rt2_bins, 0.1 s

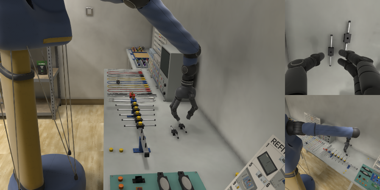R 439 -841 76, -1 1 -100, -86 51 2, 41, tips 0 -36 177, 15 28 178, -15 28 178. Base. Camera -588 -1599 676, 64 67 -37, 74 -67 6

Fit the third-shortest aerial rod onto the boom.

0 129 128 123 128 128 128 203 128 129 126 128 122 127 128 124 127 128 128 128
